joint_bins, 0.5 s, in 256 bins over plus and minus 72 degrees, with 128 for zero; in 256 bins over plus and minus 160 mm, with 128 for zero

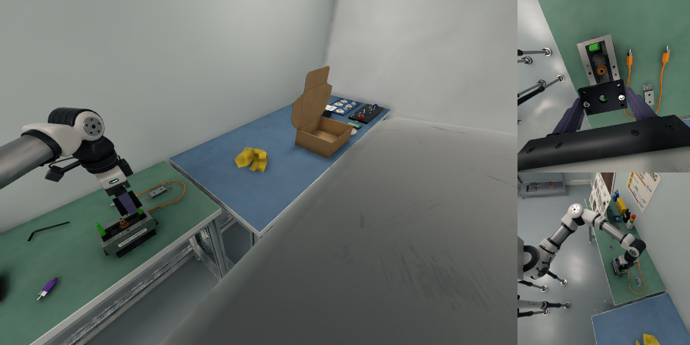R joints -39 110 86 97 70 92 -145, 738 -102 141, 0 0 -100, 100 -7 0, 74. Torso joints 586. Base. Camera 226 -65 538, 50 -59 -64, -76 -65 0

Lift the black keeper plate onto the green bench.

155 128 131 120 128 128 121 148 128 128 128 128
